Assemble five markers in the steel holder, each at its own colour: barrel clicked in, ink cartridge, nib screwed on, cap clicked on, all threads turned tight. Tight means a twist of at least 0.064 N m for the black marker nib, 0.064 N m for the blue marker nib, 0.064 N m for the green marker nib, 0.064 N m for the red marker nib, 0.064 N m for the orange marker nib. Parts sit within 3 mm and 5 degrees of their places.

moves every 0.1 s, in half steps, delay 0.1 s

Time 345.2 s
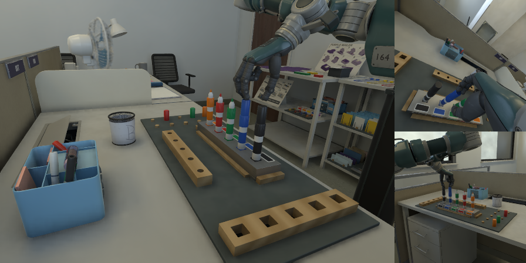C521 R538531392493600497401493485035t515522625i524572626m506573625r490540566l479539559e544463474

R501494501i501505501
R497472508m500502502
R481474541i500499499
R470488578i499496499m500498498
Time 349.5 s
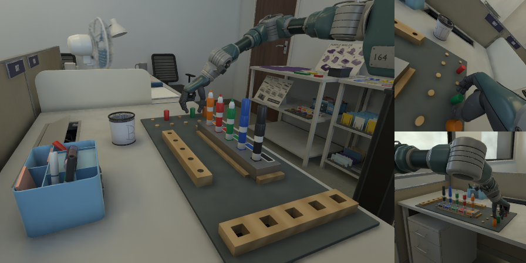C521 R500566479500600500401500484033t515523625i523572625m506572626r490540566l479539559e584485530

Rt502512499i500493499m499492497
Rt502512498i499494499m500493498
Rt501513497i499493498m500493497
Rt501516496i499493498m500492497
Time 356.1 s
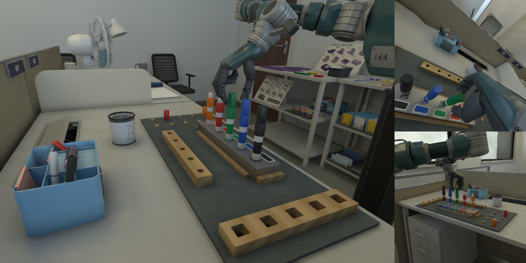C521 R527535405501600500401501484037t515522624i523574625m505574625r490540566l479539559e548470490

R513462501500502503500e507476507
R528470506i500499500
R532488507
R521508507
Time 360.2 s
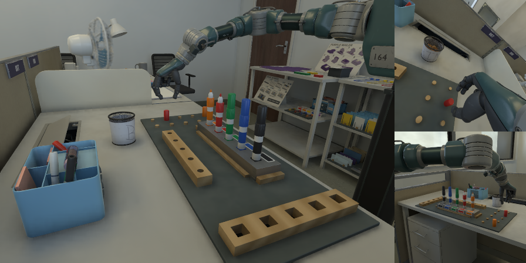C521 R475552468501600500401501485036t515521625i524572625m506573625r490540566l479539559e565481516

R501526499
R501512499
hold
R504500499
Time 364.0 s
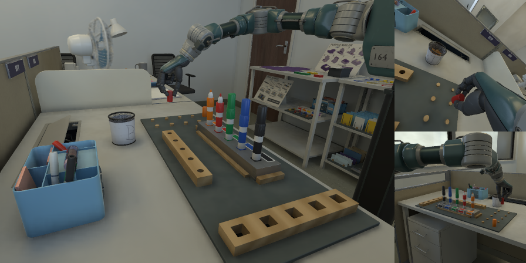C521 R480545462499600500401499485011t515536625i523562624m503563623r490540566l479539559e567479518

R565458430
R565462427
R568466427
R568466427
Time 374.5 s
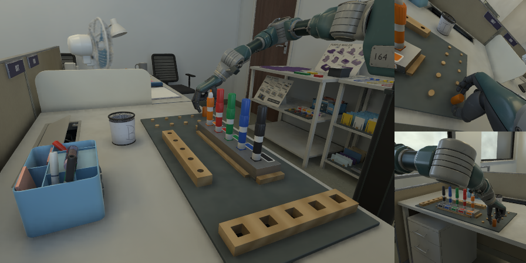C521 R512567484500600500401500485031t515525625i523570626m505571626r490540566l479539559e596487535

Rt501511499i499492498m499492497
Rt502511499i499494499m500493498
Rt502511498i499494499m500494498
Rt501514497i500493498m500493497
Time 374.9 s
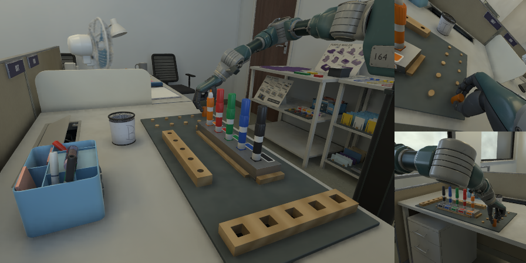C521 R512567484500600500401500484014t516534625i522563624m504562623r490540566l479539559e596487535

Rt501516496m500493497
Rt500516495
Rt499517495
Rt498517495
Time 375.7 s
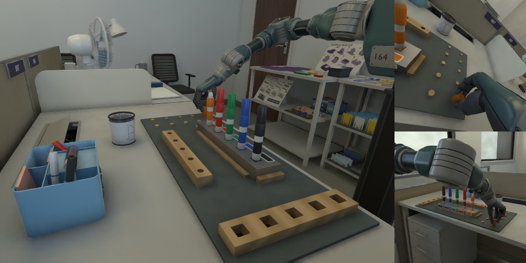C521 R513566484500600500401500485012t515535626i522562624m503562622r490540566l479539559e597487535

R503438486
R503422475
R504418459499500499500
R503426443
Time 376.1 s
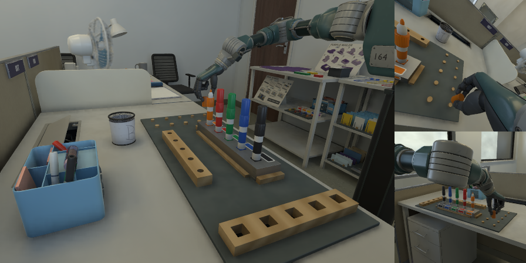C521 R513553480500600500401500485012t515535626i522562624m503562623r490540566l479539559e599488536

R503436429
R503446421
R503452415
R505456414
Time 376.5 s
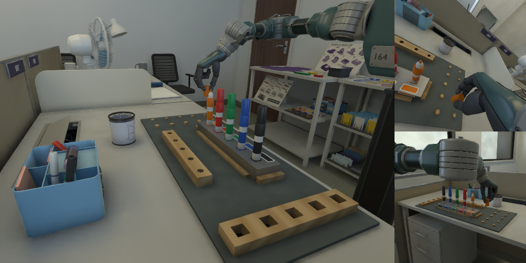C521 R513540466500600500401500485012t515535626i522562624m503562623r490540566l479539559e592485533

R505456414
R503456415
R503456415
R503456418e441468454
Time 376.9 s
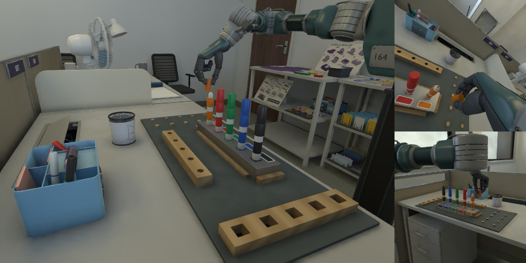C521 R513532448500600500401500485012t515535626i522562624m503562623r490540566l479539559e578481526

R505462431e451468456
R505472445
R504490465
R503504480
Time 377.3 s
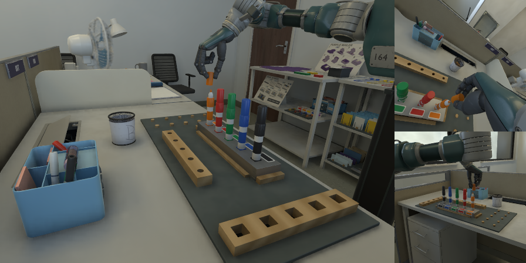C521 R513525435500600500401500485012t515535626i522562624m503562623r490540566l479539559e567474517

R501508493
R503506497
hold
hold
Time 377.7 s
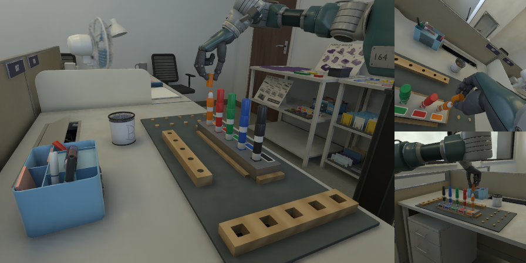C521 R513526434500600500401500485012t515535626i522562624m503562623r490540566l479539559e565474515

hold
R506502503500500497500
R507506504501500493500
R506510506503500492500
R506512503
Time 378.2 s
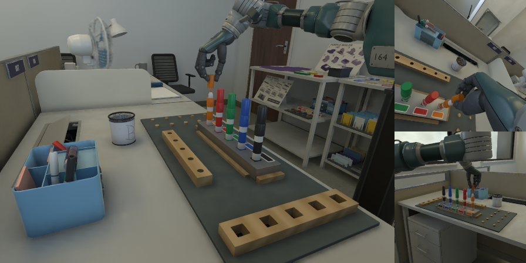C521 R514527434504600500401504485012t515535626i522562624m503562623r490540566l479539559e566474516

R504514501
R503516500
R503520500
R503524500
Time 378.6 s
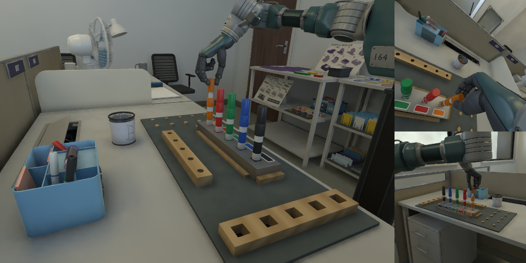C521 R514531435505600501401505485012t515535626i522562624m503562623r490540566l479539559e565475515

R503524500500500500500
R504520499
R501512499
hold
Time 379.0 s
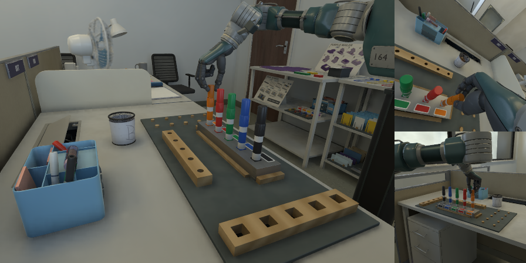C521 R514535435505600501401505485012t515535626i522562624m503562622r490540566l479539559e565476515

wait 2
Rt500508498i500497499m500496499
Rt500501500i500500501m500499500
R504502499t500499500i500501500m500501500
Rt500499500i500502500m500502500
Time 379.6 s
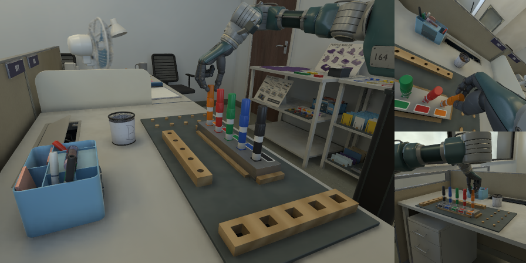C521 R514535435505600501401505485013t515534626i523563624m503562623r490540566l479539559e565476515

Rt500498499i500502499m500503500
Rt500498499i500503500m500503500
Rt500489499i500510501m501510501
Rt500489499m502510502
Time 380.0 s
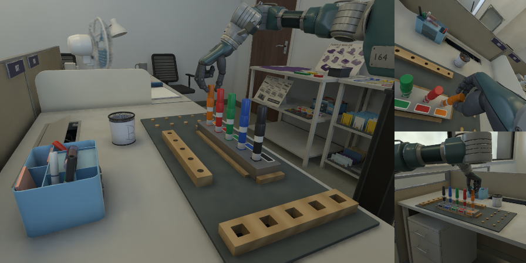C521 R514536435505600501401505485018t515532625i523565624m503565623r490540566l479539559e565476515

Ri501507501m502507502
Rt500497500i501501501m502502502
R503488500500500503500i501498500m502499501
R503470500499500507500i500497500m501497500
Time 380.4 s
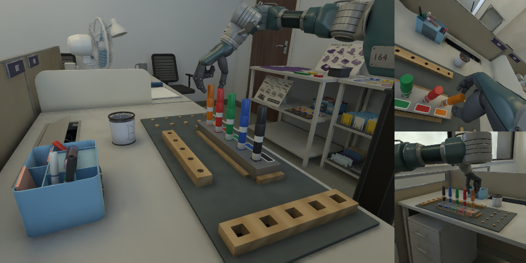C521 R514536435505600501401505485037t515522624i523574625m505575625r490540566l479539559e565476515

R513462501499500510500
R531468506
R534486509500500503500
R523506506
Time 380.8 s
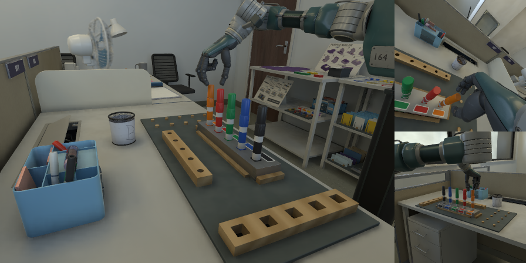C521 R517530435500600500401500485035t515522625i524571625m506572625r490540566l479539559e567476518

R511520503
R507522501
R507530504501500499500
R506538506
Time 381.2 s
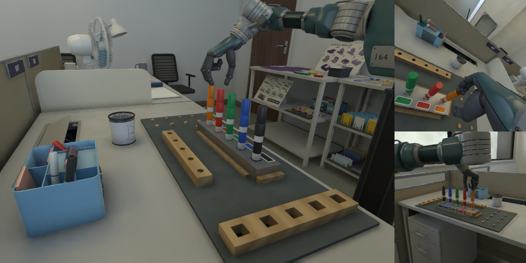C521 R519530436498600499401498485033t515522625i523570625m506571624r490540566l479539559e569477519

R507544507i501502501m501501502
R508552509m501502502
R508554509i501504502m501503503
R507554507m500504503
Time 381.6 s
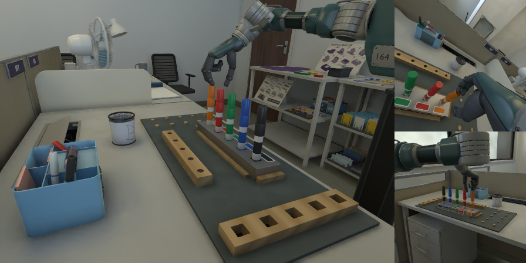C521 R519531437494600498401494484032t515522625i524568624m506569624r490540566l479539559e570478520

Ri500506503m500505504
R507554504m500506504
Ri500507503
Ri500507503m500507504
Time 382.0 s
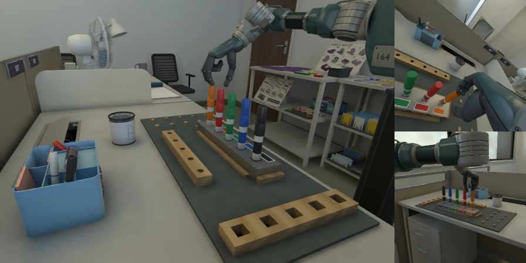C521 R519531437493600498401493484032t515522625i524569624m506569624r490540566l479539559e571479521

Ri500507503
R507548504t500499500i500508503m500507504
R507532501m500507503
R504512499i501507501
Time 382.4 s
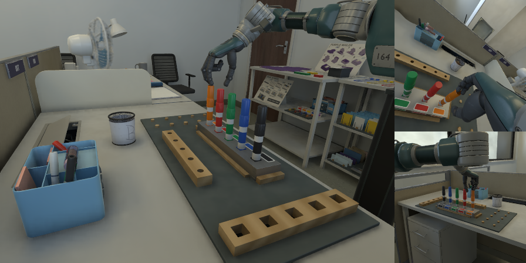C521 R519531437493600498402493484035t515522625i523572626m506573625r490540566l479539559e571479521

R503490497e493484493
R506470500503494492500i501503500m500502502
R513454510501484496500i500498499m501500500
R521452521501474499500i499495499m500496498
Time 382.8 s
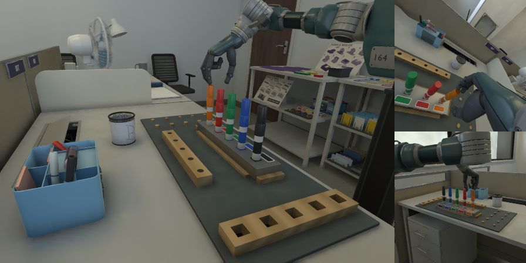C521 R520528437498600500401498483042t515521625i524578627m506578628r490540566l479539559e570477520

R522458528501468499500i499495499m500495498
R522466528501466499500m500496498
R522470528500466500500i500499499m500498499
R521472527500468500500
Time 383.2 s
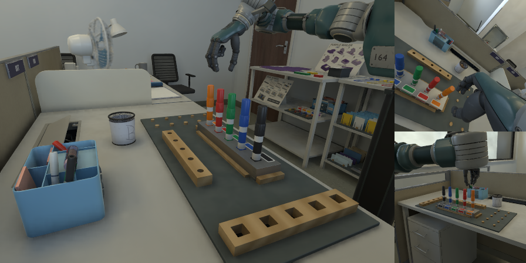C521 R523519442499600500407500463037t515521625i523573626m506573626r490540566l479539559e579479527

R518476524500472500500
R513486516500480500500
R508502509500488500500
R504510504
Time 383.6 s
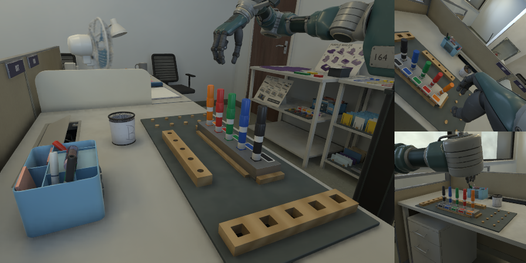C521 R527515447499600500416499445036t515521625i524573625m507572625r490540566l479539559e586482531

R504510501
hold
hold
hold
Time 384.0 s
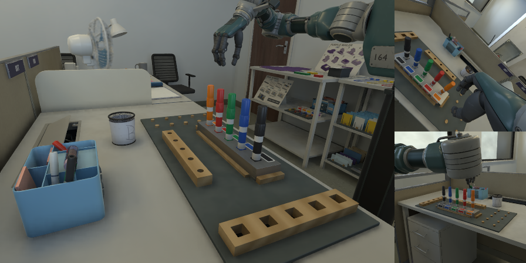C521 R527516448499600500418499443036t515521625i524573625m507572625r490540566l479539559e588483532

hold
hold
hold
hold
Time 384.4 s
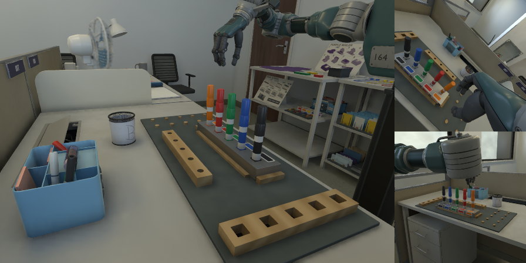C521 R527516448499600500417499444036t515521625i524573625m507572625r490540566l479539559e588483532

hold
hold
hold
hold
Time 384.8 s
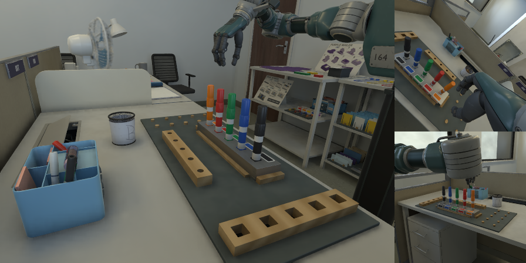C521 R527516448499600500417499444036t515521625i524573625m507572625r490540566l479539559e588483532

done
